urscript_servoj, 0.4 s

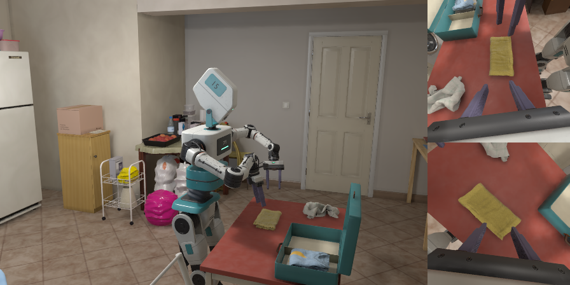R joints 74 21 -87 119 62 -93 57, 378 -14 126, 24 7 -97, 63 -77 10, 70. L joints 74 84 -89 124 100 -52 -47, 381 237 139, 17 -51 -84, -98 -21 -7, 60. Torso joints 389. Base. Camera 975 -1963 895, -41 89 -21, 91 42 0
servoj([1.2981, 0.3620, -1.5125, 2.0830, 1.0771, -1.6166, 0.9927]) # right
rq_move(116) # right
servoj([1.2925, 1.4577, -1.5487, 2.1597, 1.7527, -0.9047, -0.8177]) # left
rq_move(136) # left
set_torso([0.389])
set_base([0.000, 0.000, 0.0000])

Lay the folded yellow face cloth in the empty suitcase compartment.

servoj([1.2821, 0.3340, -1.5130, 2.0420, 1.0725, -1.6236, 1.0383]) # right
rq_move(110) # right
servoj([1.2915, 1.4570, -1.5497, 2.1602, 1.7487, -0.9038, -0.8147]) # left
set_base([0.000, 0.000, -0.0005])
